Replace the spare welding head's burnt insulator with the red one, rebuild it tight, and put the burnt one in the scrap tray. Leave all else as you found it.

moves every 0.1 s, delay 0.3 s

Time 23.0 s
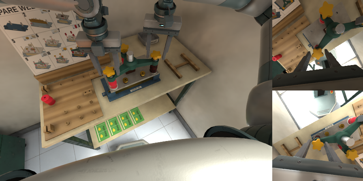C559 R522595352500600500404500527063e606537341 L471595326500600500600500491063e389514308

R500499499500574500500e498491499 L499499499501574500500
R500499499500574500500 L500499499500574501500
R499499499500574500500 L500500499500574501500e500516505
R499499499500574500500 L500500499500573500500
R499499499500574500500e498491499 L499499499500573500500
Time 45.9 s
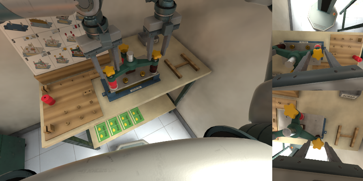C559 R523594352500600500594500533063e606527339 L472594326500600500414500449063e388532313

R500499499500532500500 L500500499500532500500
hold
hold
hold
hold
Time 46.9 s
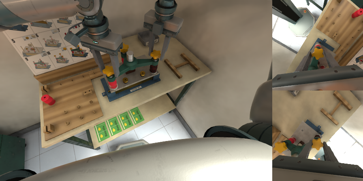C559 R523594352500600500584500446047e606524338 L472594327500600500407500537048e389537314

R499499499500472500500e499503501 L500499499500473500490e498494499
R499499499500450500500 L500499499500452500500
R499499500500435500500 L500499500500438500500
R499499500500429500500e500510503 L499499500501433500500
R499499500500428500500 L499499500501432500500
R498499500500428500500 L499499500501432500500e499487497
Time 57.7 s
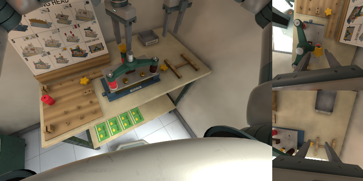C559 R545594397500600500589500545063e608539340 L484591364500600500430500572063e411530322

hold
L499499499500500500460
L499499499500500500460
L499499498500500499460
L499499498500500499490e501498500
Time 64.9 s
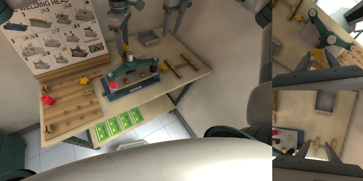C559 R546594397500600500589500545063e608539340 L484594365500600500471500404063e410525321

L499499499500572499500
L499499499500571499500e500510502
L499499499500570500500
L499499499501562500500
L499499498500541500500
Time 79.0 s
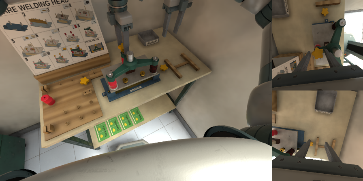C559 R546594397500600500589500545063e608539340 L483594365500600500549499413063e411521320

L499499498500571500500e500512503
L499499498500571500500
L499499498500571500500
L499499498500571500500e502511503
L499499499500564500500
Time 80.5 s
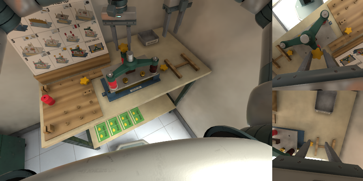C559 R546594397500600500589500545063e608539340 L483594365500600500400500498047e410530322

L499499498500483500500
L499499498500461500500e503494500
L499499498500441500500
L499499497500432500500
L500499497500430500500e503491499
L500499498500429500500
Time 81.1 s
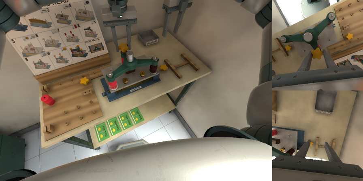C559 R545594397500600500589500545063e608539340 L483594365500600500402500481047e409530322

L500499498500429500500e505489499
L500499498500429500500
L500499498500429500500e506488499
L500499498499429500500
L500499499499429500500
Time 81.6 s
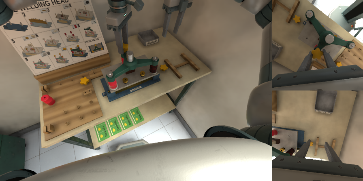C559 R546594397500600500589500545063e608539340 L484594364500600500475500403047e410525321

L500499499499429500500e508488499
L500499499499428500500
L500499499499428500500
L500499499499429500500e507488498
L500499500500429500500
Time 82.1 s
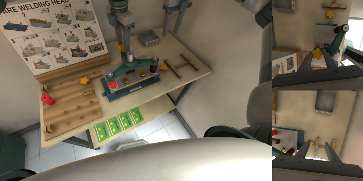C559 R546594397500600500589500545063e608539340 L484594365500600500571500429047e411520320

L499499500500429500500e508486497
L499499500500429499500
L499499500500429499500e508485496
L499499500500429499500
L498499499500429499500e510482495
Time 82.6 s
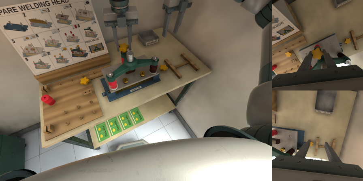C559 R546594397500600500589500545063e608539340 L484594365500600500596500526047e414513318

L498499499500429499500
L498499499500429500500
L498499499500429500500e512483494
L498499499500445500500
L499499499501468500500
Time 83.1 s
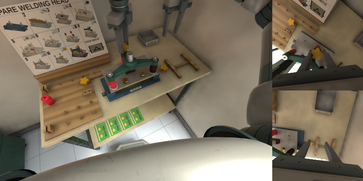C559 R545594397500600500589500545063e608539340 L484594365500600500526500597047e417505316

hold
L499499499
hold
hold
L499499499500500500516
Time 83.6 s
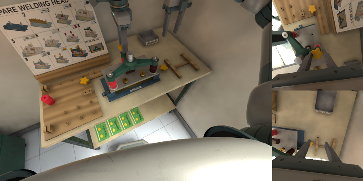C559 R545594397500600500589500545063e608539340 L484594365500600500467500594047e421500314

hold
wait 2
L499499498501507500500
L499499498501527500500
L499499498500549500500
L499500498500564500500e489523509
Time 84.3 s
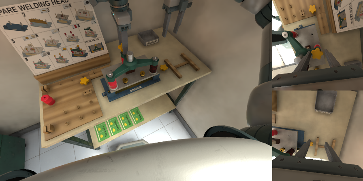C559 R545594397500600500589500545063e608539340 L484594365500600499467501594063e421500314

L498500499500569500500
L499499499500571499500e491521507
L499499499500571500500
L499499498500571500500
L499499498500571500500e495520507
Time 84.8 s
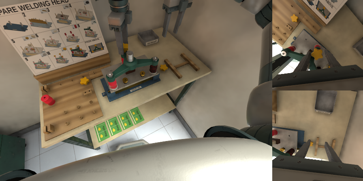C559 R545594397500600500589500545063e608539340 L484594365500600500532500595063e417506316

L499499498500571500500
L499499499500571500500e498517506
L499499498500571500500
L499500499500571500500
L499499498500571500500e497516504
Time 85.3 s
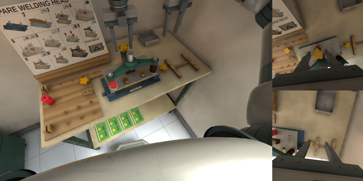C559 R545594397500600500589500545063e608539340 L483594365500600500598500519063e413513318

L499500498500571500500
L499499498500571500500
L499499498500571500500e500514504
L499499499500571500500
L499499499500571499500e499512503
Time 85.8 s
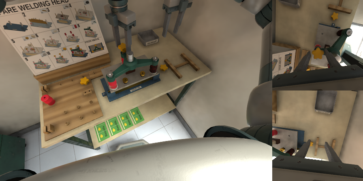C559 R546594397500600500589500545063e608539340 L483594365500600500573500432063e411520320

L499500498500571499500
L499499498501571499500
L499499498501571500500e501511503
L499499498501571500500
L500499499500571500500
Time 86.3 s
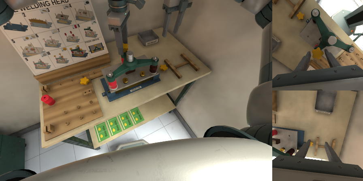C559 R545594397500600500589500545063e608539340 L483594365500600499468499405063e410526321

L500499499500564500500e502509502
L499499499500543500500
hold
L499499498500507500500
hold
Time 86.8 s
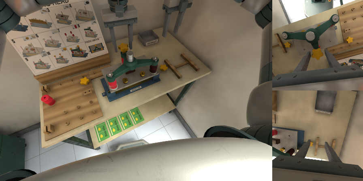C559 R546594397500600500589500545063e608539340 L483594365500600500405500470063e410530322

hold
L499499499500500500460
L499499499500500500460
L499499499500500500460
L499499499501500500490
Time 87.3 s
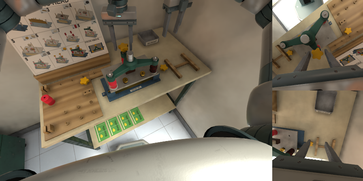C559 R546594397500600500589500545063e608539340 L483593365500600500400500498063e410530322

L499499498501499500490
L499499498500483500490
L499499498500460500500
L499499498500441500500e501494499
L500499497500431500500
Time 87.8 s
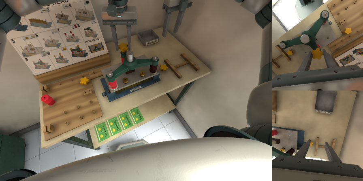C559 R545594397500600500589500545063e608539340 L483593365500600500400500497047e410530322

L500499498500429500500e503490499
L500499498500428500500
L500499498500428500500e504489499
L500499498500428500500
L500499498500428500500
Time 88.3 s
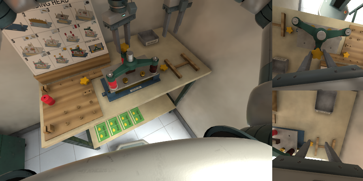C559 R545594397500600500589500545063e608539340 L484594365500600500438500421047e410527321

L500499499500428500500e505488498
L500499499500427500500
L500499499500427500500
L500499499500428500500e506488498
L500499499499428500500
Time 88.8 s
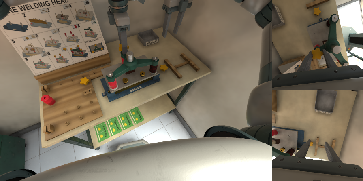C559 R546594397500600500589500545063e608539340 L484594364501600500539500408047e410522320

L500499500499428500500e509486498
L500499500499428500500
L499499500499428500500
L499499500500428500500e509485497
L499498500500427500500
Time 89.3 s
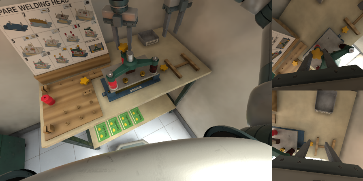C559 R546594397500600500589500545063e608539340 L484593365500600500598500479047e413516319

L499498499500427500500e510482495
L498498499500428500500
L498497499500429500500e510482494
L498497499500445500500
L499498499500468500500
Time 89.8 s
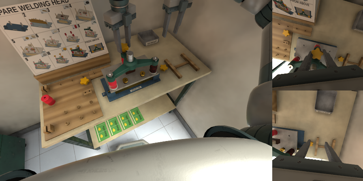C559 R546594397500600500589500545063e608539340 L484593365500600500558500582047e416509317

hold
L499499499
L499499499500499499500
hold
hold
